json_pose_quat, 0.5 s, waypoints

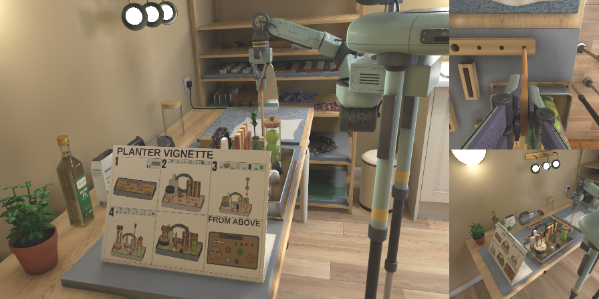R 657 -147 295, -3 9 -100, -94 -34 0, 5. Base. Camera -116 1152 625, 56 -74 -37, -81 -58 -7
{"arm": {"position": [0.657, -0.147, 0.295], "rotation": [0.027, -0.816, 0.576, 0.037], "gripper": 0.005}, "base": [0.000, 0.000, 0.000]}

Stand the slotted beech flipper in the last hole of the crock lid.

{"arm": {"position": [0.592, -0.106, 0.341], "rotation": [0.026, -0.816, 0.576, 0.036], "gripper": 0.000}}
